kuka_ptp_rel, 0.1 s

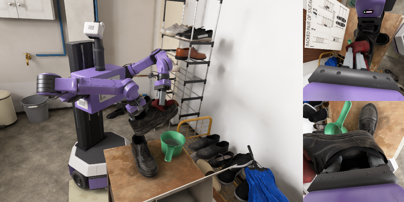R joints 136 48 55 112 -41 -72 -84, 486 -136 756, 21 30 -93, -36 -86 -36, 76. L joints 127 19 72 82 109 70 -84, 543 -53 847, 24 -47 -85, -80 40 -45, 11. Torso joints 419. Base. Camera 951 -834 1277, -46 77 -43, 84 54 6

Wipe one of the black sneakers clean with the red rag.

R: PTP_REL {A1 -0.07, A2 -0.46, A3 0.02, A4 -0.15, A5 -0.20, A6 0.12, A7 0.06}
R: GRIP(94.0)
L: PTP_REL {A1 -0.41, A2 2.26, A3 -0.27, A4 0.53, A5 -0.15, A6 0.51, A7 -1.96}
L: GRIP(6.2)
